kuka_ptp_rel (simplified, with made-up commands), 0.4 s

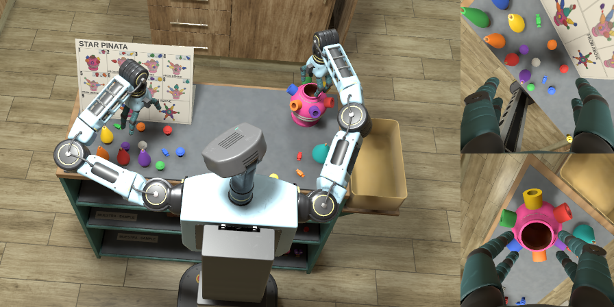R joints 115 25 -118 50 -62 93 -15, 605 -248 1068, 0 0 -100, -82 -57 0, 66, tips 19 -43 132, 19 39 132, -19 40 132, -19 -40 132. L joints 115 76 -92 111 -76 109 2, 402 341 1084, 0 0 -100, 81 -58 0, 112, tips 19 66 131, 19 -66 131, -19 -66 131, -19 66 131. Torso joints 674. Base. Camera -635 45 2566, 53 -1 -85, 5 -100 4

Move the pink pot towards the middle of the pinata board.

R: PTP_REL {A1 -1.54, A2 0.97, A3 -0.34, A4 2.26, A5 -0.98, A6 -2.68, A7 1.43}
R: GRIP(83.6)
R: SET_thumb({thumb_x 0.0, thumb_y -1.2, thumb_z -0.4})
R: SET_index({index_x 0.0, index_y 2.3, index_z -0.2})
R: SET_middle({middle_x 0.0, middle_y 2.3, middle_z -0.2})
R: SET_ring({ring_x 0.0, ring_y -2.3, ring_z -0.2})
